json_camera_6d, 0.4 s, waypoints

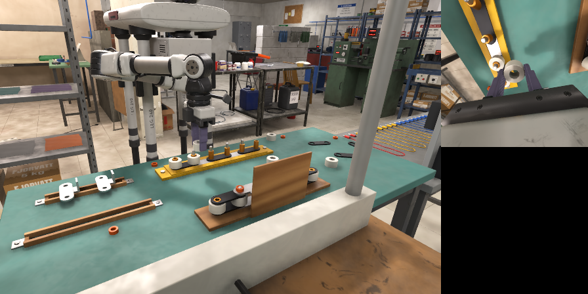R -63 -8 800, -2 93 37, 51 33 -79, 39. Base. Camera 399, 2 -92 -38
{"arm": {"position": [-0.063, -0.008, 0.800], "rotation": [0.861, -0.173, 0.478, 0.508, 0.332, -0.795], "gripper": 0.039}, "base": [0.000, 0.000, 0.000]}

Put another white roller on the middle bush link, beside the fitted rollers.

{"arm": {"position": [-0.031, -0.028, 0.872], "rotation": [0.861, -0.180, 0.475, 0.507, 0.338, -0.793], "gripper": 0.029}, "base": [0.000, 0.000, 0.000]}
